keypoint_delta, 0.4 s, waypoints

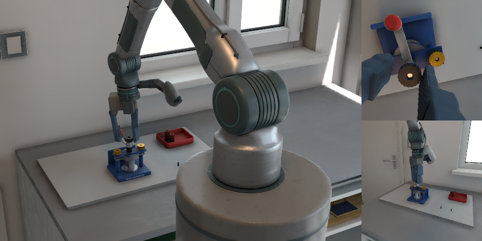R -136 836 1646, 9 100 0, 100 -9 0, 36. Base. Camera 977, 1 43 90, 100 -1 0

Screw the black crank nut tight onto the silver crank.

R499500500519499501480502491 B500500500
